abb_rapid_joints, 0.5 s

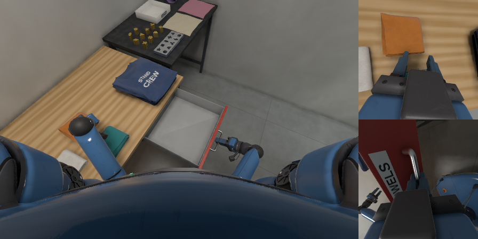R joints 44 -10 84 55 -90 -22, 376 -246 686, 45 70 -55, -25 -49 -83, 12. L joints 33 -10 132 -8 -84 13, 400 463 899, 44 46 -77, 74 -67 3, 50. Torso joints 631. Base. Head 0 63. Camera 93 1 1537, 46 0 -89, 0 -100 0
T_ROB_R: MoveAbsJ [43.9,-9.7,83.8,55.0,-90.1,-22.4], vmax, fine, tool0;
T_ROB_R: g_MoveTo 11.8;
T_ROB_L: MoveAbsJ [33.1,-9.5,132.1,-8.3,-83.8,13.4], vmax, fine, tool0;
T_ROB_L: g_MoveTo 50.3;
Set_torso [631.4];
Set_base [0.0,0.0,0.0];
Set_head [0.1,62.9];

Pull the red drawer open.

T_ROB_R: MoveAbsJ [45.1,-9.4,83.5,54.6,-91.1,-23.1], vmax, fine, tool0;
T_ROB_R: g_MoveTo 0.1;
T_ROB_L: MoveAbsJ [32.9,-9.5,132.2,-8.4,-83.8,13.5], vmax, fine, tool0;
Set_base [0.1,0.0,0.0];
